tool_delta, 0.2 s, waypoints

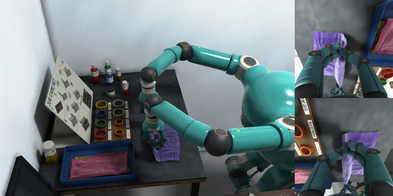R -17 1021 1174, 0 100 -1, 99 0 12, 0, tips 0 2 143, 12 16 145, -12 15 146. L 0 1021 982, 0 100 0, -99 0 -11, 0, tips 0 -2 143, 12 -16 146, -12 -17 145. Base. Camera 1110, -2 61 79, 100 3 0

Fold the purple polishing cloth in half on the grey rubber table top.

R499507501t500508496i500493497m500493497 L501499507t500492495i500510496m500506498 B500500500
